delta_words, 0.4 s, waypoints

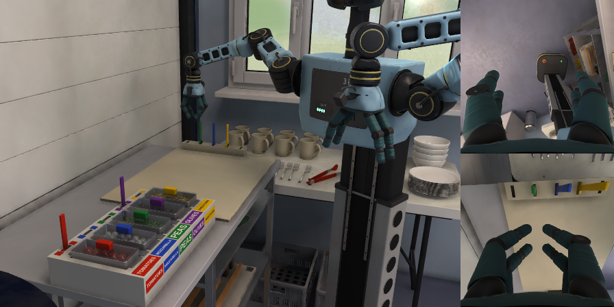R -145 431 1802, 0 100 -1, 93 0 -36, 15, tips 19 -16 131, 19 16 131, -19 16 131, -19 -16 132. L 272 280 892, 0 100 0, -65 0 76, 112, tips 19 66 131, 19 -66 131, -19 -66 131, -19 66 131. Base. Camera 619, 0 32 95, 100 -1 0

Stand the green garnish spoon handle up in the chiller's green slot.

R right 12 down 20 away 52 tipaway 1i500501500m500499500r500500500 L right 0 tipaway 0 B500500500
